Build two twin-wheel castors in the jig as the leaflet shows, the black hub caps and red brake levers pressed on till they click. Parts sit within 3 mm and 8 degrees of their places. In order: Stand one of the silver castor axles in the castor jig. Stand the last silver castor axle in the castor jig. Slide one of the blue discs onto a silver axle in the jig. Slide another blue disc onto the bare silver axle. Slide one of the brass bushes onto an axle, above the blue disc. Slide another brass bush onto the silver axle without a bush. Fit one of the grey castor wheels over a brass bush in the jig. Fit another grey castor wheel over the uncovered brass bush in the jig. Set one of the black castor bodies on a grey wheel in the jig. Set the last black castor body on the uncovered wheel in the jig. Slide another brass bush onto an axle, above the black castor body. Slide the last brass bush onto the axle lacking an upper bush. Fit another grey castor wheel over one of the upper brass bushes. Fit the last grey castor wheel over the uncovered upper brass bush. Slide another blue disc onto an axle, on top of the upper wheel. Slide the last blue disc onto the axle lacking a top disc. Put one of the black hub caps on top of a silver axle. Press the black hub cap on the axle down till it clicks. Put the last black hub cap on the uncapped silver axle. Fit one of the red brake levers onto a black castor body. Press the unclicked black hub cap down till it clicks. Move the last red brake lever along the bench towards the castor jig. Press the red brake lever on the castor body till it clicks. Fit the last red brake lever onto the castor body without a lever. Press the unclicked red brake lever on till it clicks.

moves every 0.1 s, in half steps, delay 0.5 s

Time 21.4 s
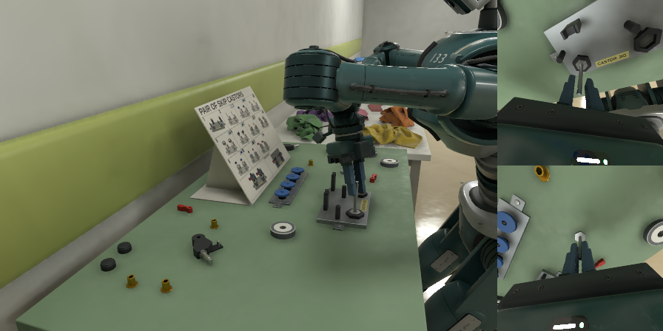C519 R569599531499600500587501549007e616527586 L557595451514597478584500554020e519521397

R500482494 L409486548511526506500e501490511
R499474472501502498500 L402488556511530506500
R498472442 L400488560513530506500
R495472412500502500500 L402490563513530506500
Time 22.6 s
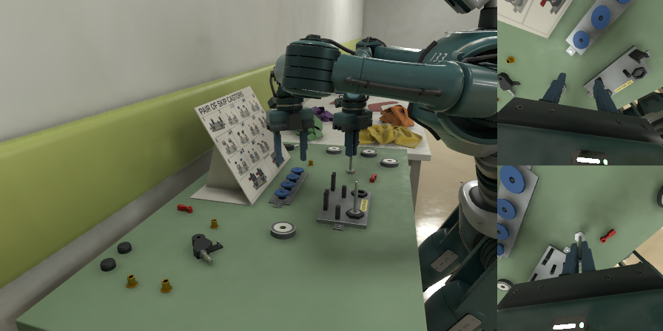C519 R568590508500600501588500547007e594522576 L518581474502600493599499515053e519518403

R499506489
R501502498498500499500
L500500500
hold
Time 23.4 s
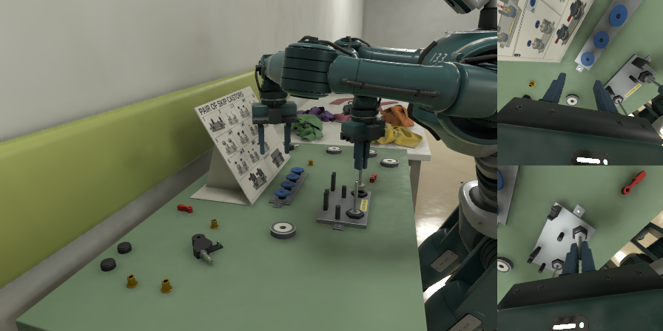C519 R567591482500600500589500545007e573521555 L510578482500600500600500500053e519519407

R499514497
R499518497
R501516498
R500514500
R500512500
R500508500
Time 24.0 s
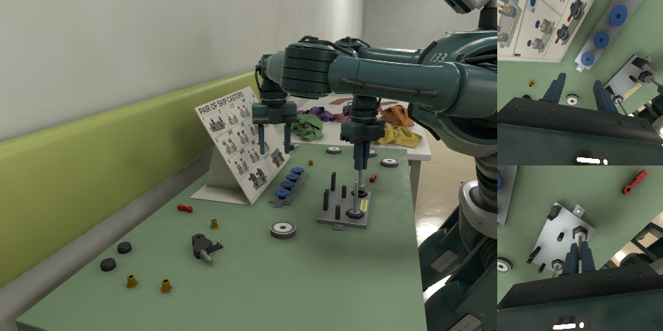C519 R567592482500600500589500545007e573521555 L510578482500600500600500500053e519519407

hold
R500500500
hold
hold
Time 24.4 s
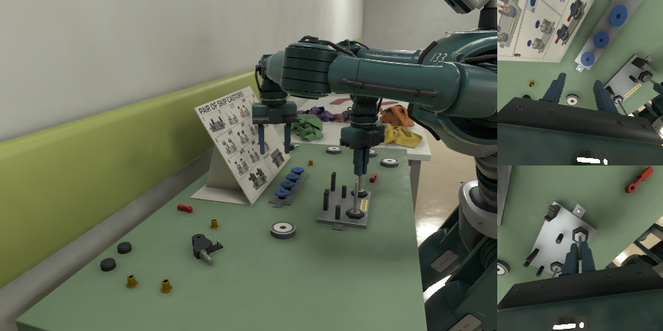C519 R567595481500600500589500545007e572523554 L510578482500600500600500500053e519519407

R500500500500498500513
hold
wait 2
R500492500
R500480500
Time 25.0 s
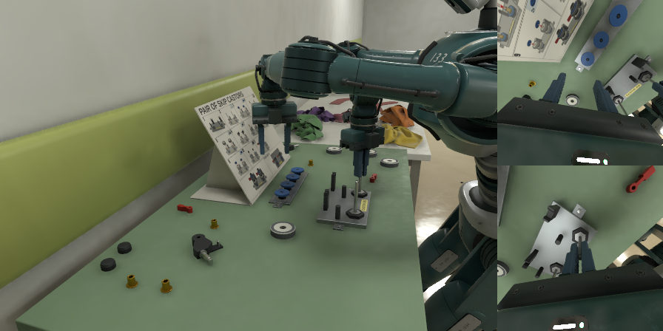C519 R567596481500600500589500545007e572524554 L510578482500600500600500500053e519519407

R497464501500502500500
R495452503
R483454513500508500500
R466466533502518501500
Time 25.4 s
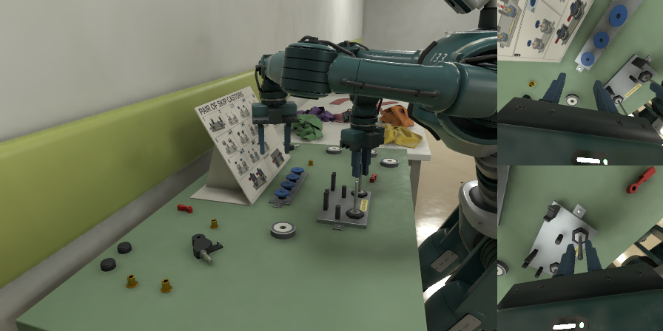C519 R567596481500600500589500546020e572524554 L510578482500600500600500500053e519519407

R454484559500526500510
R448500582500532500500
R451514598500534500500 L501506503
R456522601500534500500e556510554 L503518503
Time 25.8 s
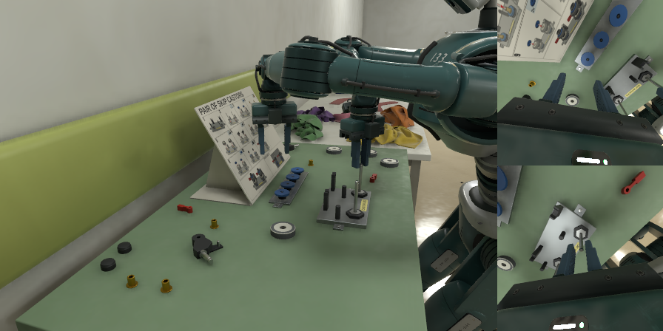C519 R566588482500600500589500545020e573520555 L510578481500600500600500500053e519519407

R461526601500532500500 L507540504
R465530602502530501500 L513564506e497524510
R470536604502530501500 L516582509e497536516
R474536605502530501500 L517588512e498536518
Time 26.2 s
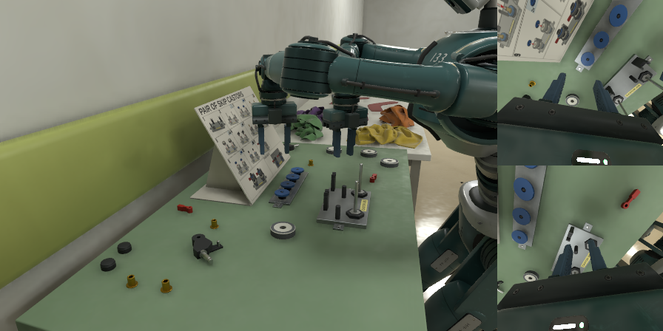C519 R556585495500600500597500526030e580519563 L510578482500600500600500500053e519519407

R479536605500530500500 L514576509e499536516
R483536604500532500500 L508552507
R490536602502532501500 L505528504
R498532598502530501500
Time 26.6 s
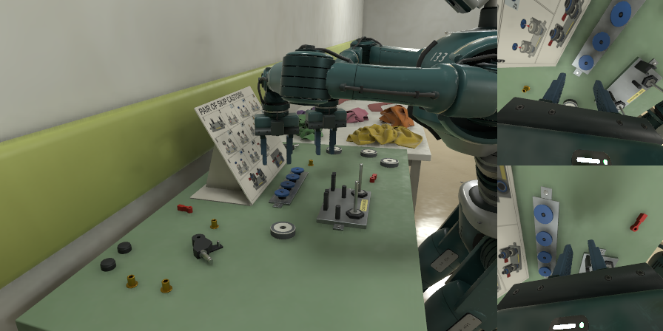C519 R548591516500600500600500504030e592522574 L512588483500600500600500500053e519522408

R503524581500524500500
R507514555500516500500
R507506530502510501500
R503502511
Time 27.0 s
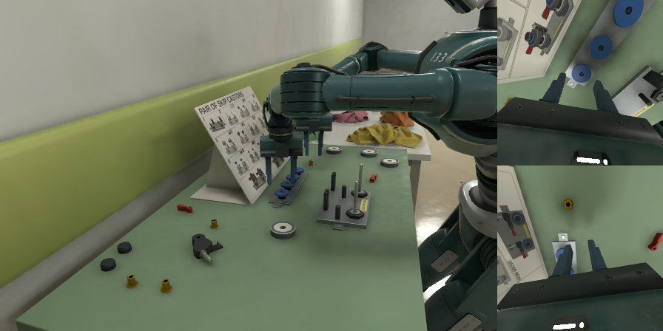C519 R544598538500600500598500481030e602526581 L514602485500600500600500500053e519529411

L500500500
hold
hold
hold
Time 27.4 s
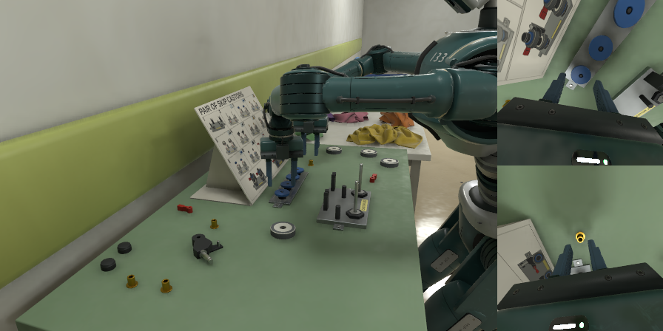C519 R545603553500600500594500466030e610529584 L515602485500600500600500500053e519530411

L501514503
L503526503
L501534503
L499530502
L500518500
hold
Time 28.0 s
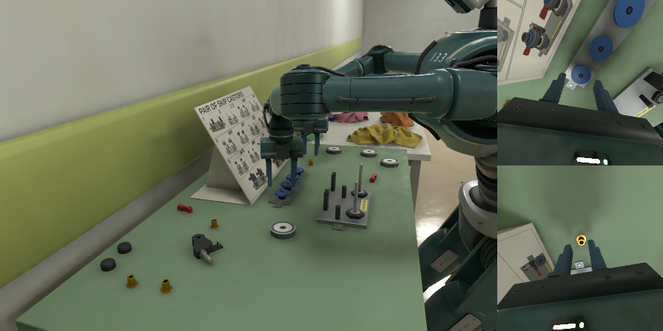C519 R545603554500600500594500465030e610529584 L515602485500600500600500500053e519530411

L500500500
L500500500500502500460
L500500500500502500460
L500500500500500500460
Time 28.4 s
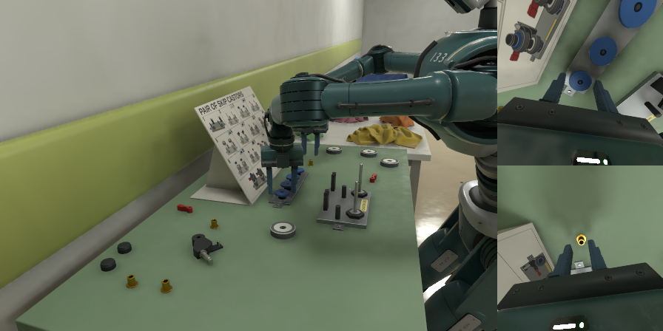C519 R545603554500600500594500465030e610529584 L515609485500600500600500500053e519533413

L500500500500500500460
hold
hold
hold
hold
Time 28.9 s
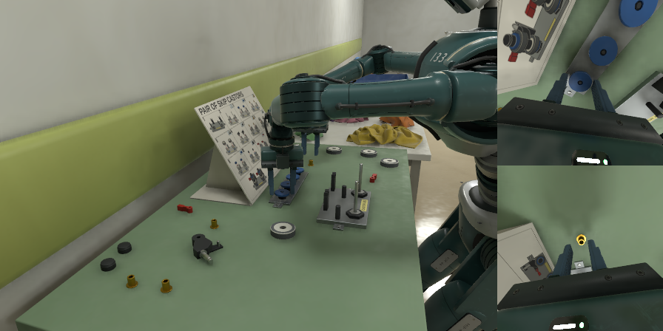C519 R545603554500600500594500465030e610529584 L515609485500600500600500499041e519533413

L500488500
L503476499
L511466491500506500500
L526462479500514500500
L545454464500520500500e498464460
Re502496501 L560448452500522500500
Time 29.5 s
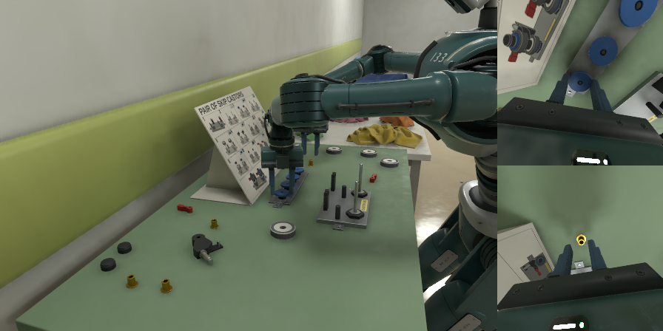C519 R545603554500600500594500465030e610529584 L515609485500600500600500499040e519533413

L570448445498524499500
L574450442499522497500
L574456440499522497500
L575458438498522499500
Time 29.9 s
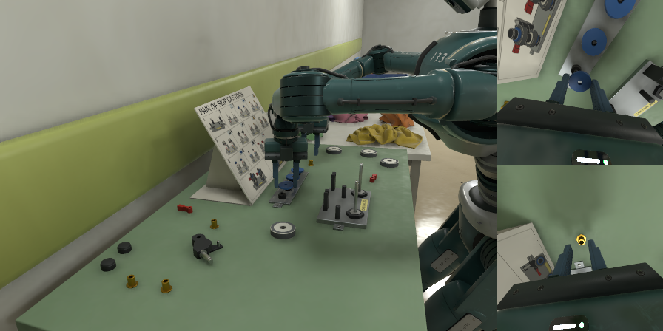C519 R545603554500600500594500465030e610529584 L519602482500600500600500493040e518530410

L577462439498522499500
L577466439499524497500
L574478442501524498500e510484463
L565492448500524500500e508490475
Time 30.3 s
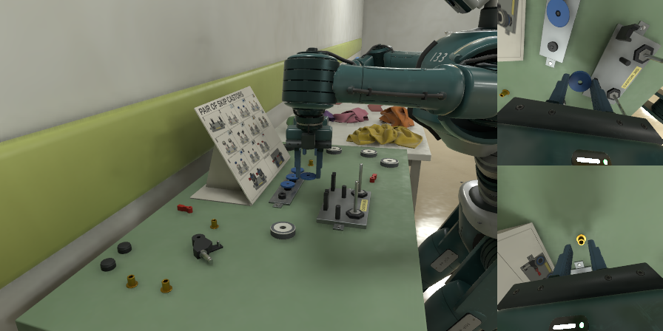C519 R545603554500600500594500465030e610529584 L531592473500600500598500478040e519523399

L545506464498520499500e502498486
L522514484499514497500
L506512496
L503506499
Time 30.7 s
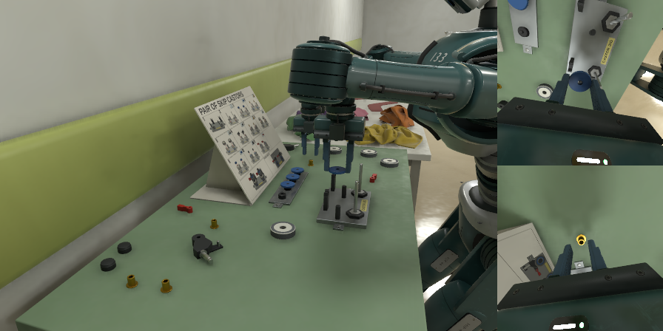C519 R545603554500600500594500465030e610529584 L548583458500600500592500461040e521518390

hold
L500500500
hold
hold
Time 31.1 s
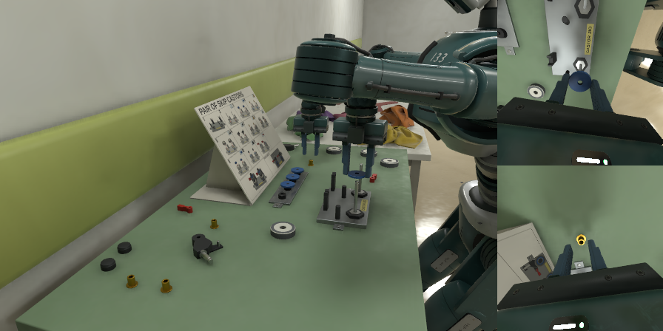C519 R545603554500600500594500465030e610529584 L556585452501600500586499450040e521518386

hold
L500506500
L498514499
L500518500
L500520500
L500534500
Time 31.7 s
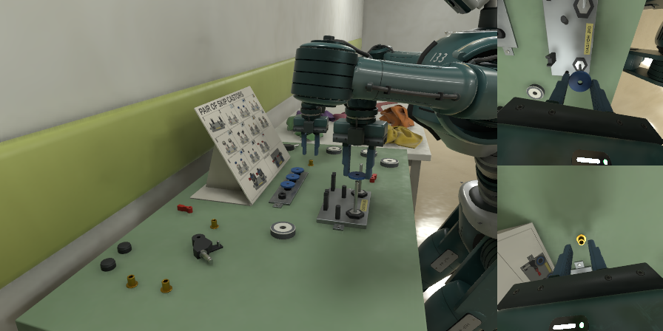C519 R545603554500600500594500465030e610529584 L557585452501600500586499450040e521518386

L500552500
L500572500
L500582500
L500568500
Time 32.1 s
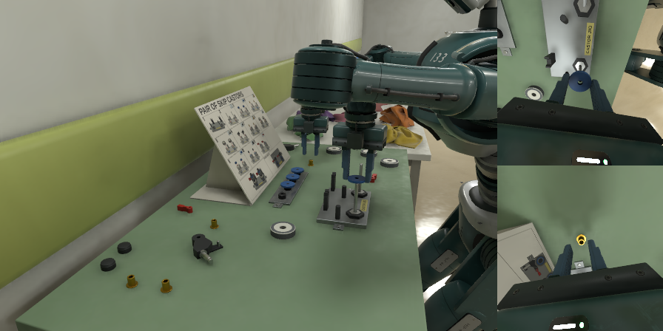C519 R545603554500600500594500465030e610529584 L556588452501600500586499450040e521520386

L500546500e498522506
L500522500
hold
hold
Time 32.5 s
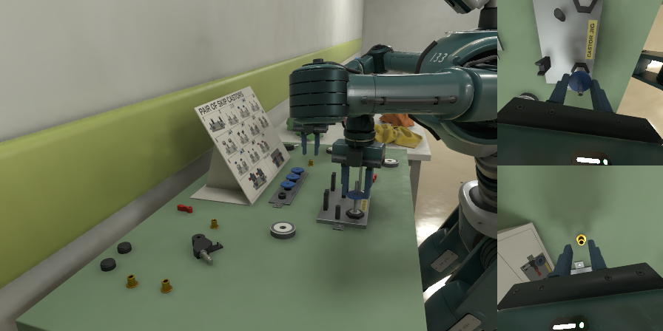C519 R545603554500600500594500465030e610529584 L556600452501600500586499450040e520526388

hold
L500502500500500500510
hold
hold
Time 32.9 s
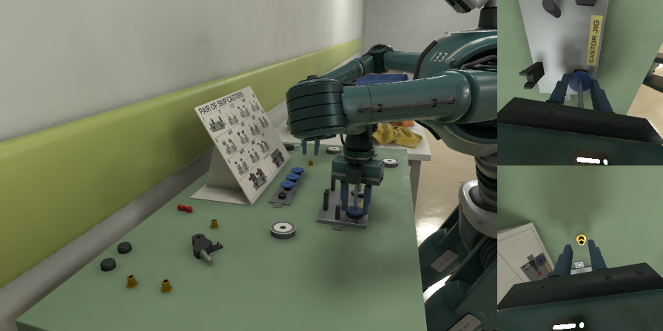C519 R545603554500600500594500465030e610529584 L556608452501600500586499450040e520532389

hold
L500492500
L500480500
L500458500
L500432500
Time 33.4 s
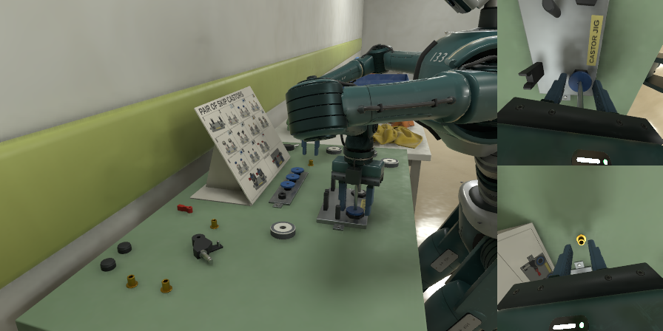C519 R545603554500600500594500465030e610529584 L556608452501600500586500450050e520532389

L499418502
L499416502
L492430510
L481452527
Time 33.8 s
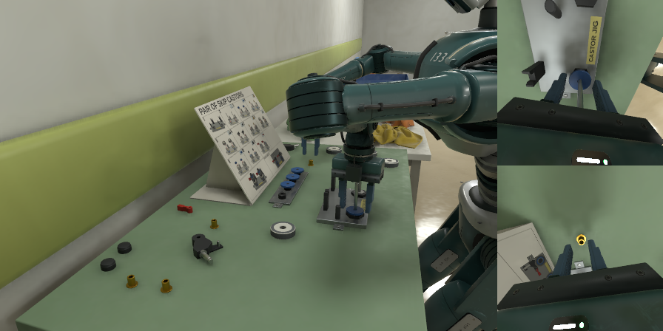C519 R545603554500600500594500465030e610529584 L557606452501600500586499450050e520531389

L463480549500500500503e496480530
L448500569
L437512583
L435520584
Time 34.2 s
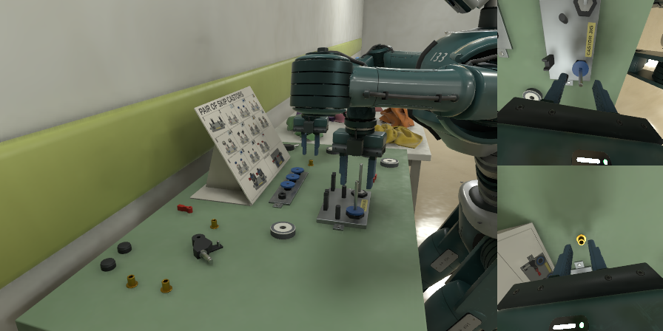C519 R545603554500600500594500465030e610529584 L556589452500600500586500450050e521522387

L435528584
L437532583
L437536583
L438538581
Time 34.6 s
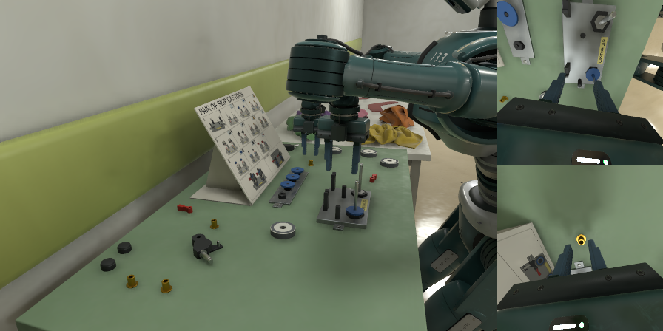C519 R545603554500600500594500465030e610529584 L548585463501600500586499450053e520518393

L439540577e508524572
L445542572
L456538557
L472532535499500502500
